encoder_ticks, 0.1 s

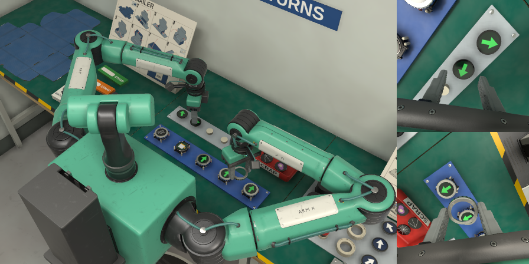R joints 103 44 -89 135 -77 91 -155, 378 -144 134, 0 0 -100, -91 40 0, 49. L joints 98 41 -100 109 94 -84 7, 545 164 59, 0 1 -100, 87 48 0, 53. Torso joints 510. Base. Camera -328 -562 1226, 52 42 -74, 62 -78 -2
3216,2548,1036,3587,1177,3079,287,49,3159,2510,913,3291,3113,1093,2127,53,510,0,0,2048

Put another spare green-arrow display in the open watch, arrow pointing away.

3216,2548,1036,3587,1177,3079,287,39,3156,2511,912,3291,3109,1095,2126,53,510,0,0,2048
